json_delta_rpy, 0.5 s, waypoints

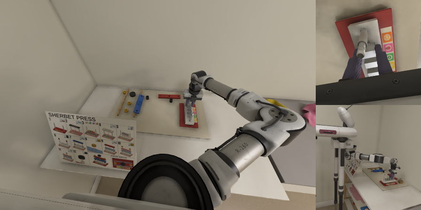R 763 -148 883, 1 0 -100, 1 -100 0, 26. Base. Head 7 50. Camera 247 9 1462, 64 8 -77, 12 -99 0

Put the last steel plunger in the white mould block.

{"arm": {"position": {"x": -0.1, "y": 0.0, "z": -6.4}, "grip": 0.33}, "base": {"forward": -0.2, "left": 0.1, "turn_left": 0.0}}
